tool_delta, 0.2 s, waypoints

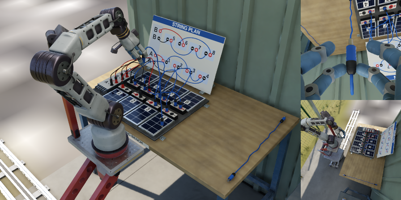R -88 725 1359, 39 88 26, -53 -1 84, 43, tips 18 -29 147, 18 30 147, -18 14 144, -18 -14 144. Camera 1267, -3 58 81, 100 6 0

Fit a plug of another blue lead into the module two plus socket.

R521580546499501484499t500500500i500500500m500482492r500518492
